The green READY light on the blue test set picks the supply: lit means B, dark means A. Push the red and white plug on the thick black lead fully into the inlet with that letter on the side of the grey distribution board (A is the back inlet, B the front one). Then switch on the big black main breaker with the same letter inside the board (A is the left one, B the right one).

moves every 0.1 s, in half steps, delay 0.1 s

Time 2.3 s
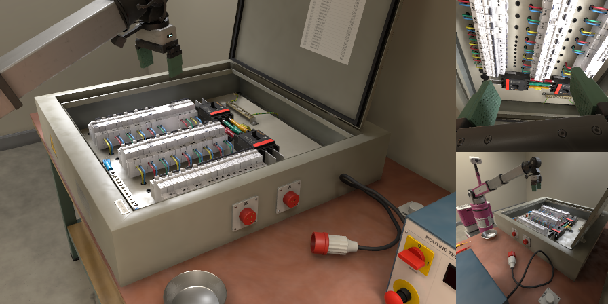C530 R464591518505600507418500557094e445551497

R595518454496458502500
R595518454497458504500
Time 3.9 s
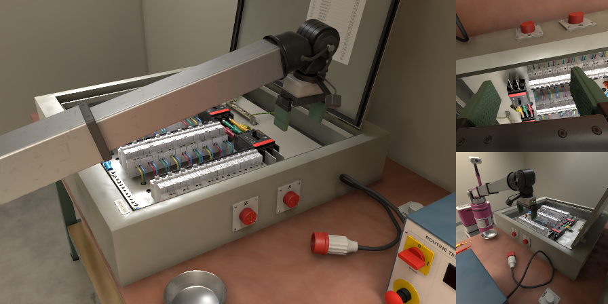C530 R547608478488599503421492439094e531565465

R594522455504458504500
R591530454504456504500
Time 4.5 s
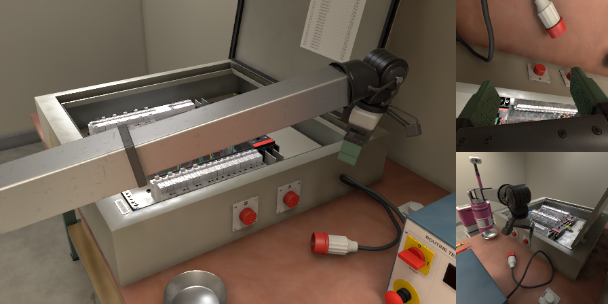C530 R574622464481598502461494408094e560578453

R550586475507454505500
R539590480507458505500
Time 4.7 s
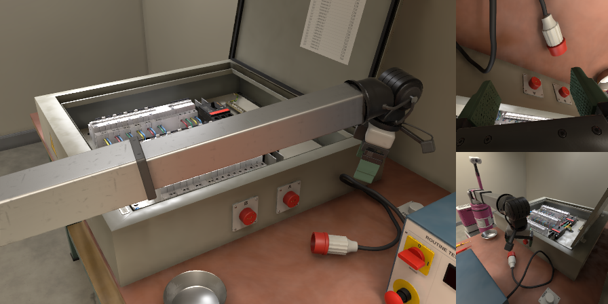C530 R580631461479598501478496403094e567587451

R529576486506466504500
R520560490505474502500
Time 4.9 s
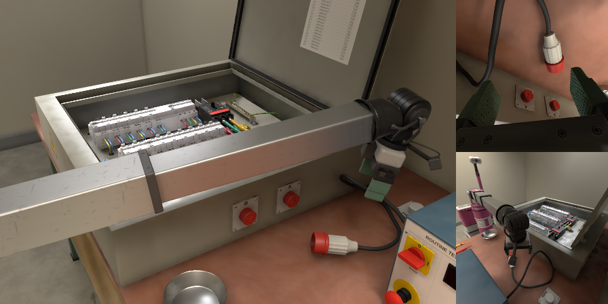C530 R583640459477597500491498400094e571596450

R511534495503484501500
R504514498
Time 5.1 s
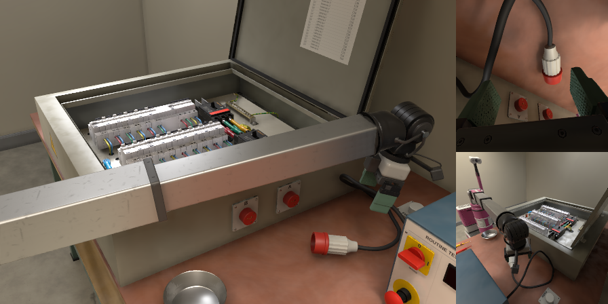C530 R585645459476597500498500400094e573600449

R500500500500500500500
hold
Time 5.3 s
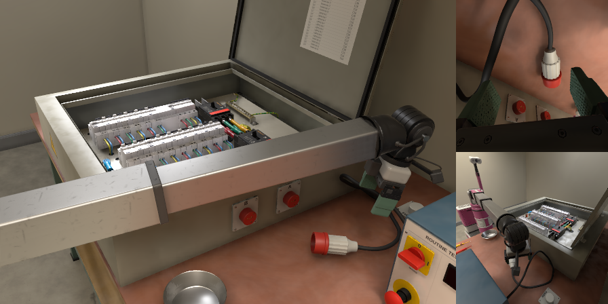C530 R585645459476597500498500400094e573600449

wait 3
R499496503
hold
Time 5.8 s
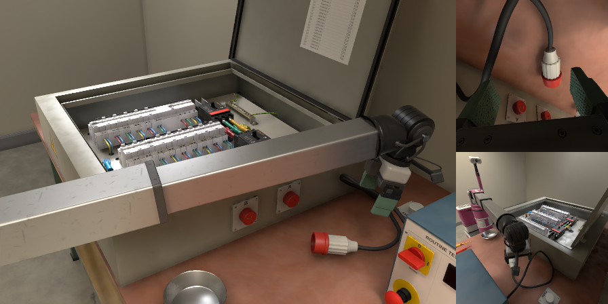C530 R585645459476597500498500400094e573600449

hold
R496500497
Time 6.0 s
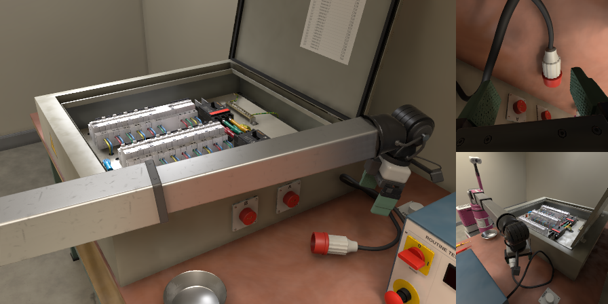C530 R585645459476597500498500400094e573600450

R484514490
R467532483
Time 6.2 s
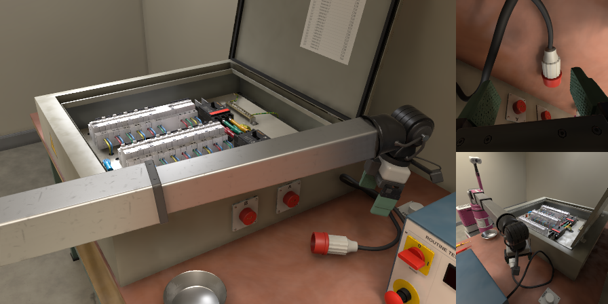C530 R584646458476597500498500400094e571601449

R452548475
R442556469502502499500
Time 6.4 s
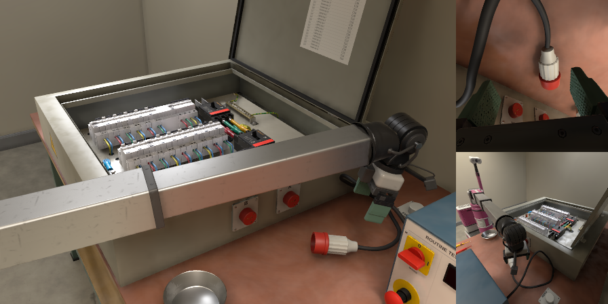C530 R579652456476597500498500400094e566606446

R442560469
R446562473
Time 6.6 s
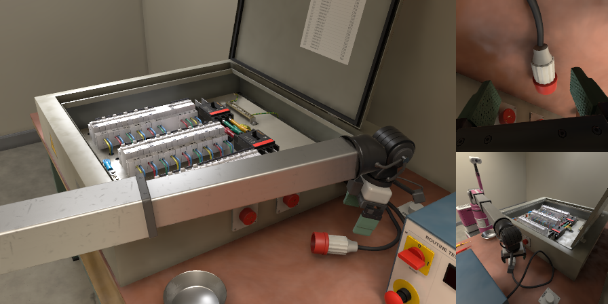C530 R572658452477597501497501400094e560612442

R459558481
R470554489
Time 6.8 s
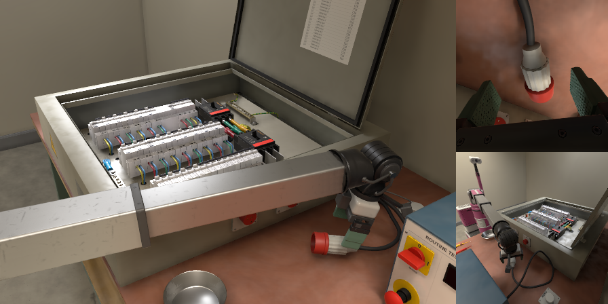C530 R567665450477597501497501400094e555618440

R482548496
R488538499
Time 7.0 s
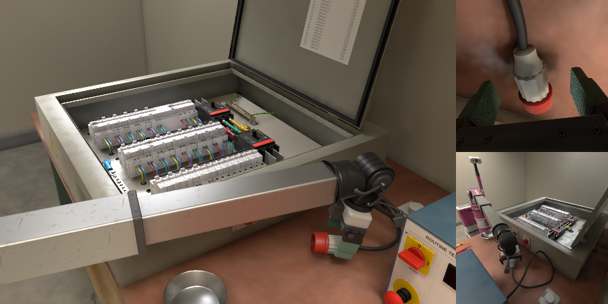C530 R565671449477597501497501400094e553624440

R494520501
hold
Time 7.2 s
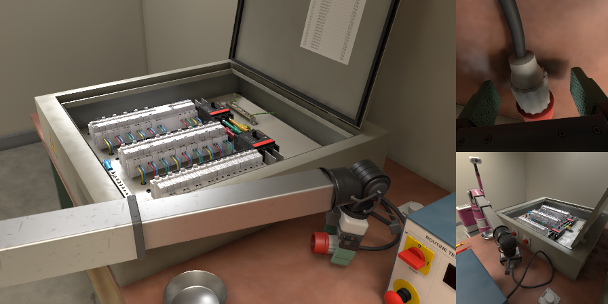C530 R564673449477597501497501400094e552626440

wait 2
R500498500500500500460
R500498500500500500460
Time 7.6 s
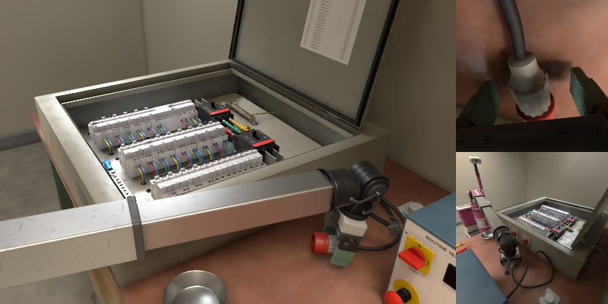C530 R564673449477597501497501400094e552626440

R500498500500500500460
R500498500500500500460
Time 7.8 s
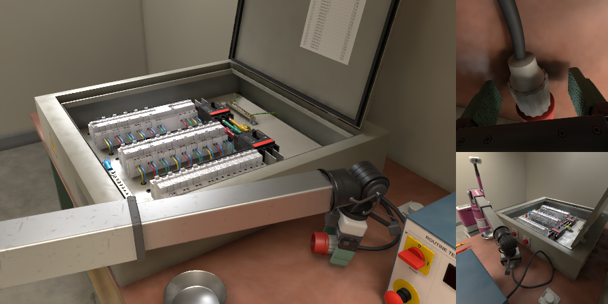C530 R564673449477597501497501400058e552626440

R500498500500500500460
R500498500500500500460
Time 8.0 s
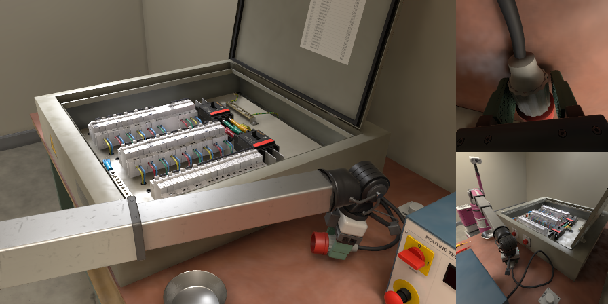C530 R564673449477597501497501400042e552626440

R500498500500500500490
R500498500500500500490
R498484501497514499490
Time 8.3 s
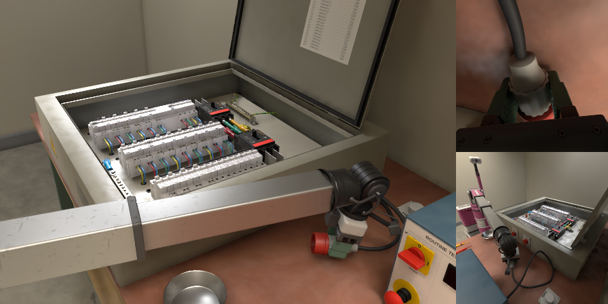C530 R564673449477597501497501400042e552626440

R494458501496534496500
R480442497494552492500
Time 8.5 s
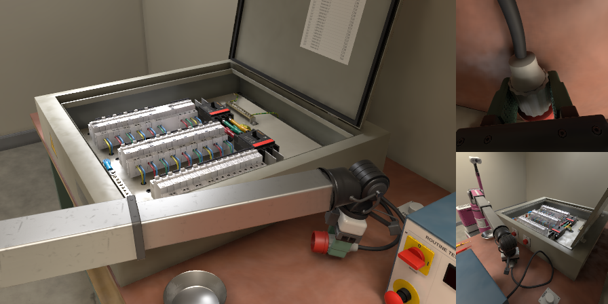C530 R564670449478598502486499401042e551623439

R459444489494564492500
R438462484494568492500
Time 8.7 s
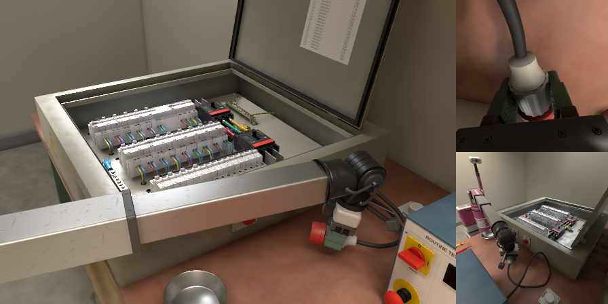C530 R560664448482598504463497407042e545617437

R421480482495568494500
R410488478497570495500
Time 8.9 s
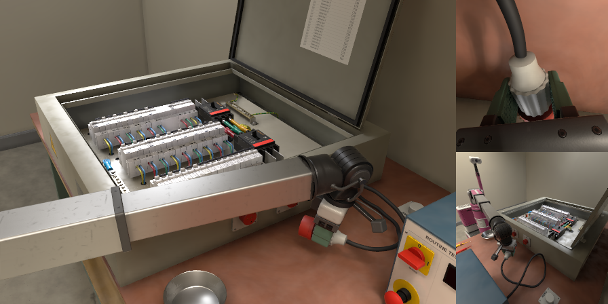C530 R552662447485599506442497419042e535615435

R408492477497570495500
R408494477498570496500
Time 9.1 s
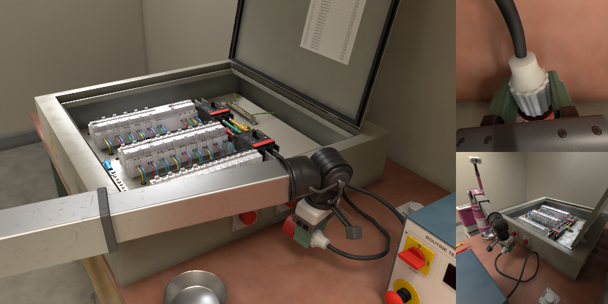C530 R542662444489599509423497436042e523615431

R408494477500572496500
R412492477503568496500
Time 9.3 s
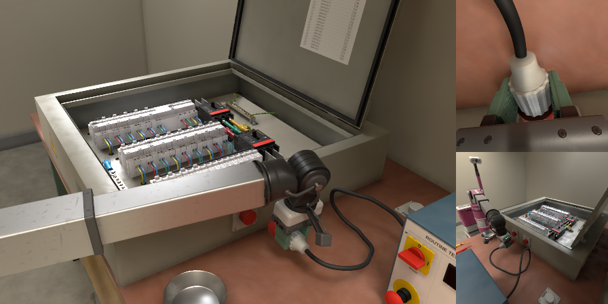C530 R532661442493599511409499458042e511614427

R420494480504560498500
R445496490502536499500
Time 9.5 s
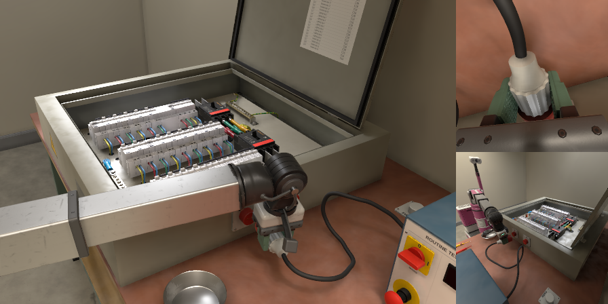C530 R523661440497599514402500479042e501614424

R478496505500498500500
R505496518498468501500
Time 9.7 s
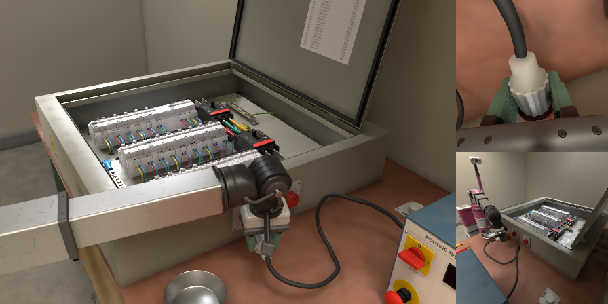C530 R520661440497599514402500480042e498614424

R512498523498456501500
R511498521500458500500
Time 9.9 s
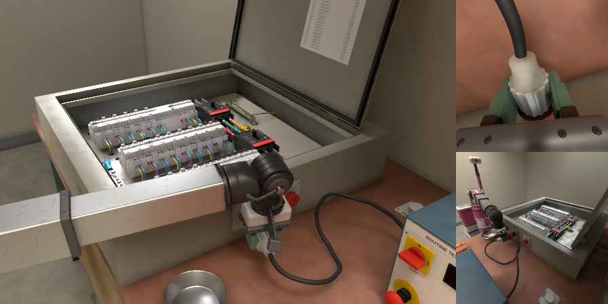C530 R521661442495599513407499464042e500614427

R508496516500466500500
R505496511500478500500
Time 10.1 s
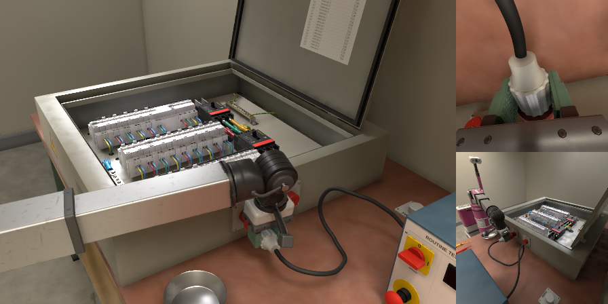C530 R522661444493599512412500452042e502614429

hold
hold
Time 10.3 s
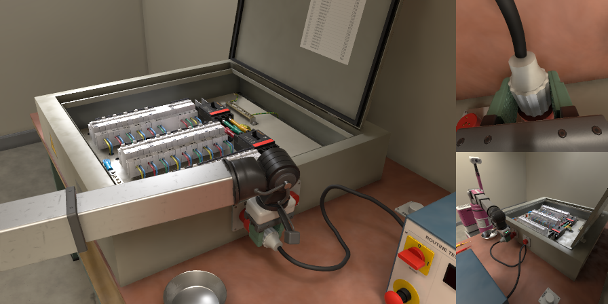C530 R523661445492599512415499448042e503614430

hold
hold
R496496504
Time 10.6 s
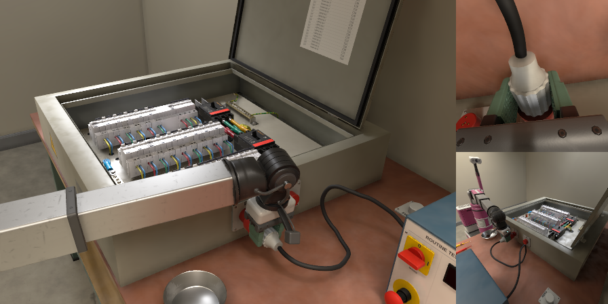C530 R523661444492599512415500448042e503614429

R493496508
R493496508
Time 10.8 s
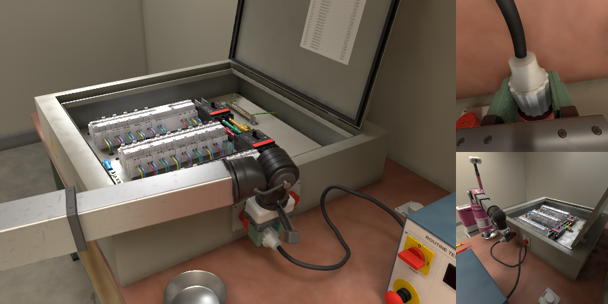C530 R522661445492599512415499448042e502614430

R495496507
R495496507
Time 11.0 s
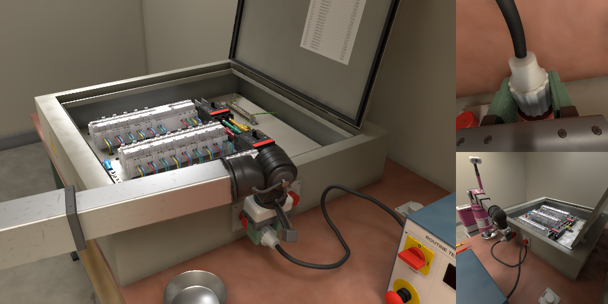C530 R521661446492599512414500448042e501614431

R495498507
R496498506
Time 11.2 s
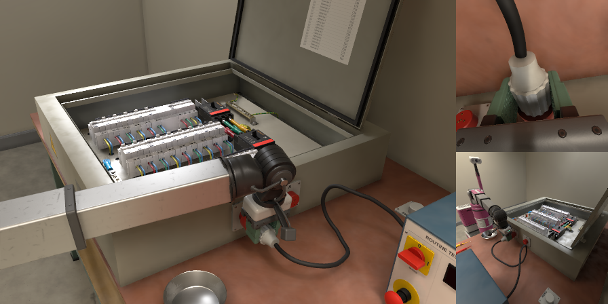C530 R521661447492599512414500448042e501614432

hold
hold
hold
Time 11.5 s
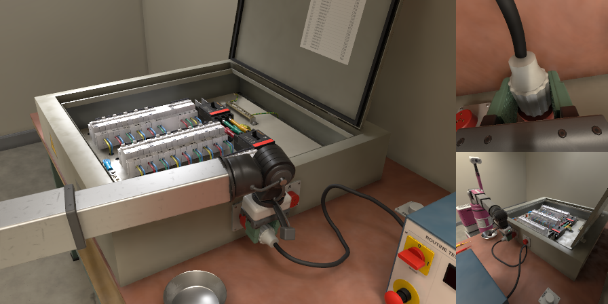C530 R521661447492599512414499448042e501614432

R495498507
R491498513
R489498519
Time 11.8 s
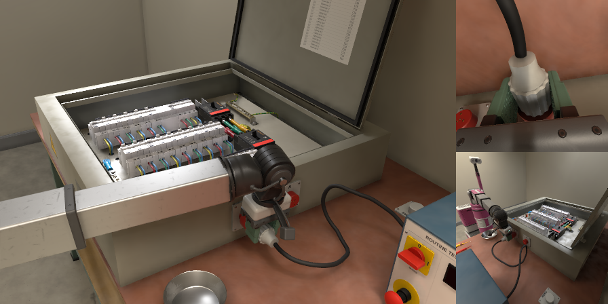C530 R520661447493599511414500448042e500614433

R488498522
R487498522
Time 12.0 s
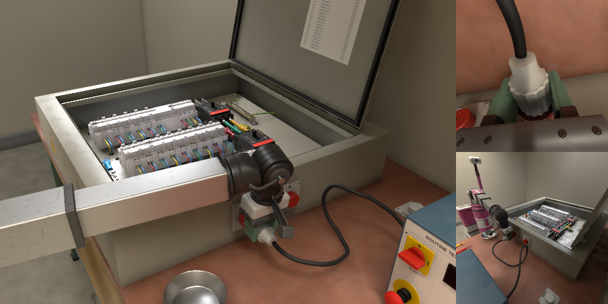C530 R520661448493599511414499448042e500614434

R484498526
hold
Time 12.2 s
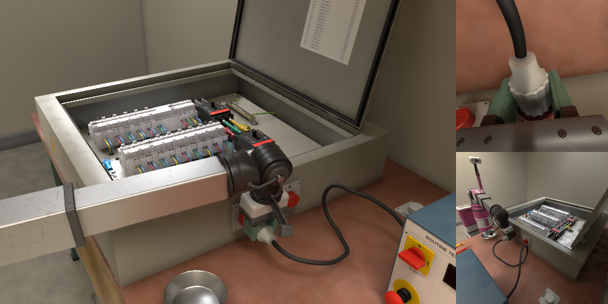C530 R520660449493599510414499449042e499613434

hold
hold
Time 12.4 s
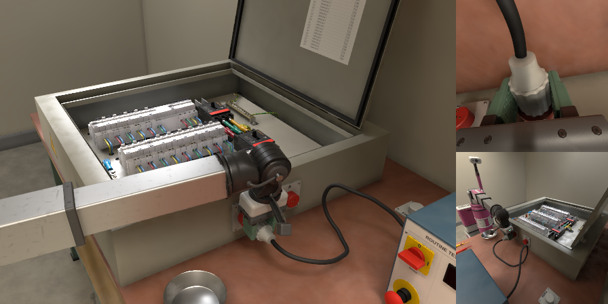C530 R519660449493599510414500449042e499614435

hold
hold
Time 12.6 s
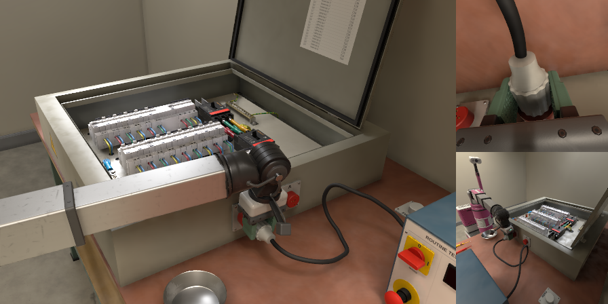C530 R519660450493599510414500448042e499614435

hold
R494500510
R498500501
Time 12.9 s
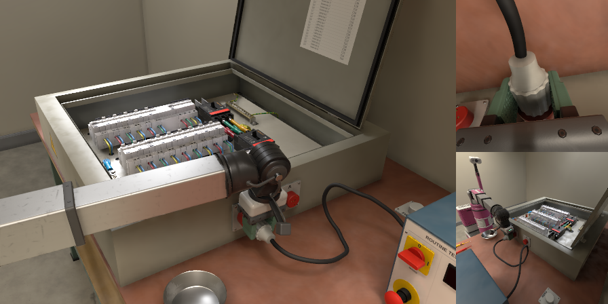C530 R519661450493599510414500448042e499614435

R500498500
hold
